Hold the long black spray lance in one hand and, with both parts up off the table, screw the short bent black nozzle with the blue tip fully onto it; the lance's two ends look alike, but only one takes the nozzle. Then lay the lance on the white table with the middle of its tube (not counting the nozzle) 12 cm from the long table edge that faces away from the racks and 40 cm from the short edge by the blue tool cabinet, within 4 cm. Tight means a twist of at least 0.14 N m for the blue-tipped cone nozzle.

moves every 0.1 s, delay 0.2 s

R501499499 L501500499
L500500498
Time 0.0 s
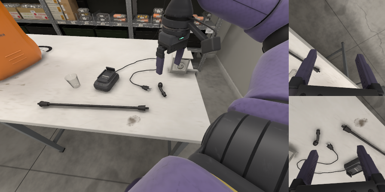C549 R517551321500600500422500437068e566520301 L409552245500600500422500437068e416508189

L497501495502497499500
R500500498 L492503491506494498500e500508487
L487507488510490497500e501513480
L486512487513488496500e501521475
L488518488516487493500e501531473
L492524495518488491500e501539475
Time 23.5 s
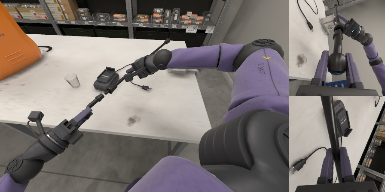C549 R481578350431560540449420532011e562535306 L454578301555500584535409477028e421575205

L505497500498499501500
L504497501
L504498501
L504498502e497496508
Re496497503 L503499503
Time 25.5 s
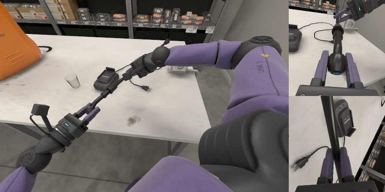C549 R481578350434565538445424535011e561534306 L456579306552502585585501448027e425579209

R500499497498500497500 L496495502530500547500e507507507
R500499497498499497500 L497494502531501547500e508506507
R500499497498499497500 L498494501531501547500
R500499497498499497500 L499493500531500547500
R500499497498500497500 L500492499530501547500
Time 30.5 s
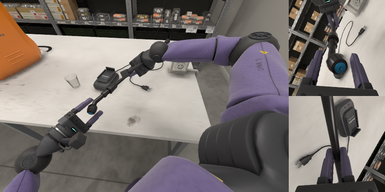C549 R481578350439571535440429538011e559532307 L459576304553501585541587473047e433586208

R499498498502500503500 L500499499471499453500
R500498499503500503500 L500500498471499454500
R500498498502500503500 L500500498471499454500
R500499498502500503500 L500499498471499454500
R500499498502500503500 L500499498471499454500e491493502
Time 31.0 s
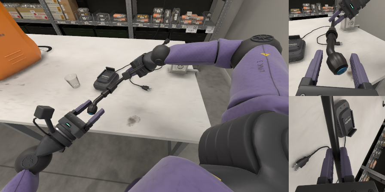C549 R481578350434565537444424535011e561533307 L459576304553501585585501447047e431584208

R500499498502500503500 L500499498473499456500
R500498498502500502500 L500499499475500460500e490491503
R500498498502501502500 L501499499479500467500e481481505
L500499498484499475460
R500499498501500501500 L498500498491499486460
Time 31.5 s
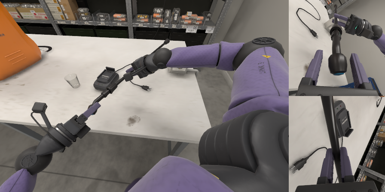C549 R481578350431561539448421532011e562534306 L459576304554501584550419469047e427581208

L499500498497500495460
L501499498500500500462
hold
hold
L500499499502501502500
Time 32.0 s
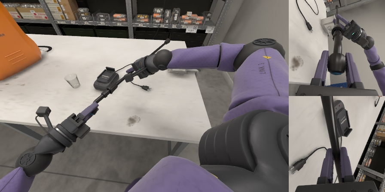C549 R481578350430559540450420532011e562535305 L459577304553501585535408480028e421575209

R499499499500500499500 L500501499509501513500e500500503
R500499498499500498500 L499502499517501526500
R500499498498500497500 L498502500523501537500
R500499498498500497500 L497502501527501544500
R500499498498500497500 L496502501529501546500
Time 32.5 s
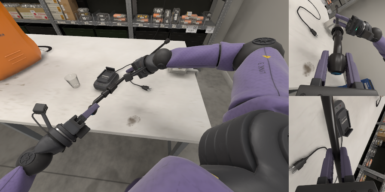C549 R481578350432561540448421533011e562534306 L458577305553501585558426465028e421575209

R500499498499500497500 L496501501530501547500
R500499498499500497500 L496499501530501547500
R500499497498500497500 L495498502530501547500
R500499498498500497500 L495497502530501546500
R500499498498499497500 L496496501530501546500
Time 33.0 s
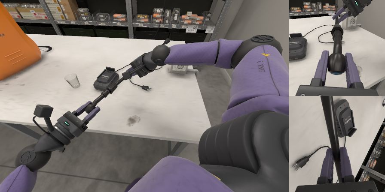C549 R481578350436567537443426536011e560533307 L455578307553502585580531449027e429582210

R500499497498499497500 L497495501530501547500
R500499497498499497500 L498494500530501547500
R500499497498499497500 L499493499530501547500
R500499497498499497500 L500493499530501547500
R500499498499500497500 L501493498530501546500
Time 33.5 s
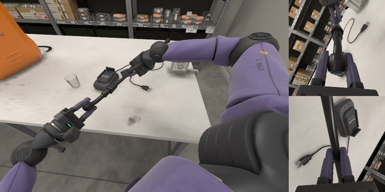C549 R481578350439571534439430538011e559532307 L454576308553502585525595482027e432584211

R500499497499500497500 L501493498530501547500
R500499498498500497500 L503493497530502547500
R500499498498499496500 L504494497530502547500e500500503
R500499498499500496500 L505495496530502547500e500500502
R500499497499500497500 L505496495530502547500e501500501
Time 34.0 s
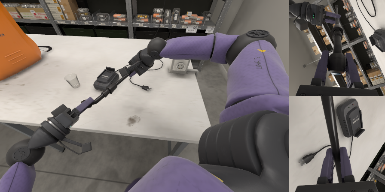C549 R481578349443576531436435540011e557531308 L454573307552502585441573535027e434585212

R500499498499500497500 L506497495530502547500
R500500498499500497500 L506498495530501547500
R500500498499500497500 L506500496530502547500
R500499498498500496500 L506501496530502547500
R500499498499500496500 L505502496530501547500
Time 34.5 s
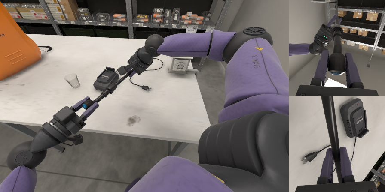C549 R481578349448580528432441543011e555530309 L457572306553501585420466550027e435586211

R500499498499500497500 L504503496529501547500
R500499498499500497500e492496503 L503503497527501544500
R500499498499500497500e491493503 L502504498524501539500
R500499498499500498500e494496502 L501503498520501532500
R500499498500500498500 L501502498515501525500
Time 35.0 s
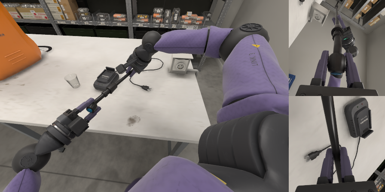C549 R481578349453584525428446545011e553528310 L459574305553501585480403514027e436587210

L501501498509501514500
hold
hold
R500499498500500500500
hold
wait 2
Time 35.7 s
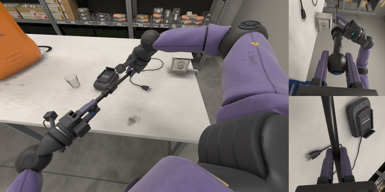C549 R481579349454585525427448545011e552528310 L459575305553501585503400499027e437588209

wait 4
L501498498500500500521
hold
hold
hold
R500498498501500500500 L500500499495500492500
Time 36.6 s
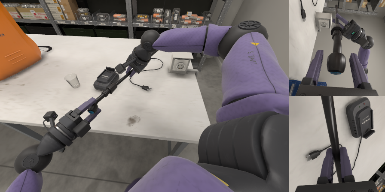C549 R481579349454585524427448545011e552528310 L459575305553501585503400500048e437588209

R500498498502501501500 L500500499486500477500
R500499498502501502500 L500499498478500465500
R500499498502500503500 L500499498474500458500
R500498498502500503500 L500499498472499455500
R500498498502500503500 L500500498470499453500
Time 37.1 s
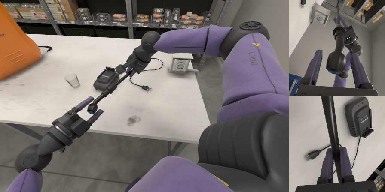C549 R481579349452583527429445544011e553529310 L459575305553501585458414528048e437588210

R500499499502500503500 L500500498471499453500
R500499498502500503500 L500499499471499454500
R500498498502500503500 L500499499471500454500
R500498498502500503500 L500499498471500453500
R499499498502500503500 L500499498471499453500e496498501
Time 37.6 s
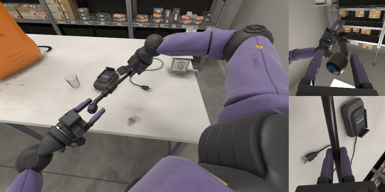C549 R481578349447580529432440542011e555530309 L459575305553502585416490553048e437588209

R500499498502500503500 L500500498471499454500
R500498499502500503500 L500500498471500454500
R500498499502500503500 L500499498471500453500
R500498498503500503500 L500499499471499453500
R500498498503500503500 L500499499471499453500
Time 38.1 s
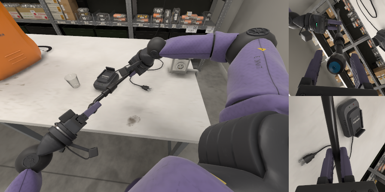C549 R481578349443576532436435540011e557531308 L459576305553501585449581531048e435587209

R499499498502500503500 L500499498471499454500
R500499498502500503500 L500500498471500454500
R500499498502500503500 L500500498471500453500
R500498498502500503500 L501499498471499453500
R499498498502500503500 L501499498471499454500
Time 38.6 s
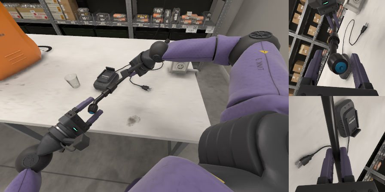C549 R481578350438571535440429537011e559532307 L459576305553501585533592478048e435586209

R500498498502500502500 L500499498471499454500
R500499498502500502500 L499500499471499453500e495496502
R500499498502500503500 L500500499471499453500
R500499498502501503500 L500499498471499454500
R500498499503501503500 L500499498471500454500
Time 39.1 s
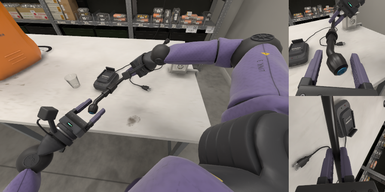C549 R481578350435566537444425535011e560533307 L459576305553501585584511447048e433585209

R499498498502500503500 L500499498474500459500
R499499498501499502500 L500499498480499468500
R500499498501500501500 L500499499484499474500
R501498498502501501500 L502498499486500477500e481484504
R500498498502500502500 L501499498486500477500
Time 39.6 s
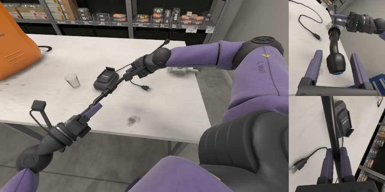C549 R480578350432562539448421533011e561534306 L459576305553501585562431462048e430584209

L497501498486499479460
L498501498492499487460
L500500498497500496460
L501499498500500500470
hold
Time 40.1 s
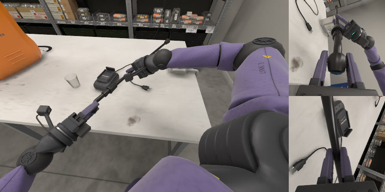C549 R481578350431560540449420532011e562534306 L459576305553501585534408480028e421574209

hold
L500499499502501503500
R500499498499500497500 L499500499510501515500e500499503
R500500498497500494500 L499502499518501529500
R501500498496500493500 L498502500525501539500
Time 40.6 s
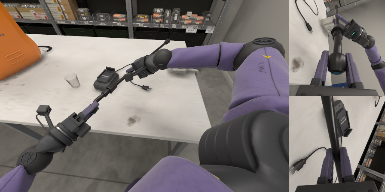C549 R481578350431561539448421533011e562534306 L459577305553501585543414474027e421574210

R501500498495500492500 L497502501529501545500
R500499498495500491500 L496501502531501548500
R500499497495500491500 L495500502531501548500
R500500497495500491500 L496499501531501548500
R501500497495499491500 L496497502531500548500
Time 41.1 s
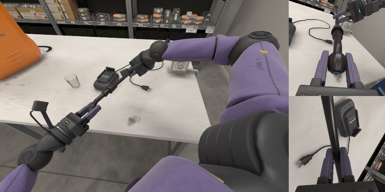C549 R481578350440573533438432539011e559532307 L457578306553502585584484448027e425579210

R501499498495500491500 L496496502531501548500
R500499497495500490500 L496495502531501548500
R500499497495500491500 L497494501531501548500
R500500497495500491500e483491505 L498493500532501548500
R501499498495500491500 L500492499532501548500
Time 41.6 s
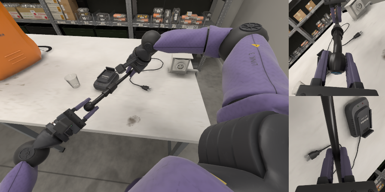C549 R481578349455586524427449546011e552528310 L454577308553502585542586471027e431584212

R501499498495500491500 L501491499531501548500
R501500497495500491500 L502492498531501548500
R501500497495500491500 L503493497532501548500e501500503
R501499498495500491500 L504493497532502548500
R500499498495500491500 L505494496531502548500
